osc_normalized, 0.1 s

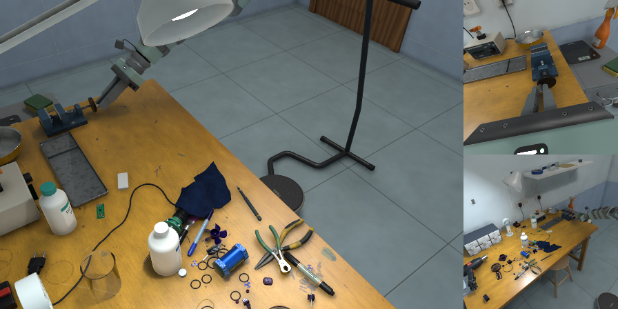R 508 54 36, 81 2 -58, 3 -100 0, 12. Base. Camera 756 1117 749, -42 -61 -67, -83 56 1

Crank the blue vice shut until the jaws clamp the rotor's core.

[0.001, -0.023, 0.032, 0.000, 0.000, 0.000, 0.84, 0.000, 0.000, 0.000]
